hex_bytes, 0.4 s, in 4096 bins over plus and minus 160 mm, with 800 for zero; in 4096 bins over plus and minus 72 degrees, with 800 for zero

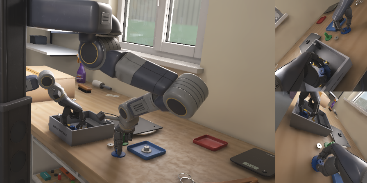R -28 503 1095, 0 100 0, -16 0 99, 11, tips 15 33 124, 24 59 126, 6 58 125, -10 42 56, -22 41 51. L -240 473 1230, 0 100 0, -92 0 -39, 32, tips 15 -23 124, 24 -70 125, 6 -70 125, -10 -40 66, -21 -39 60. Base. Camera 523, 2 23 97, 100 -9 0

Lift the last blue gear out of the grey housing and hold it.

800800800800800800FEF7F179182A81283681580382480E80080080080080080080082080A800800800BD47F97BE808800814800800836801800800800800800800800800800
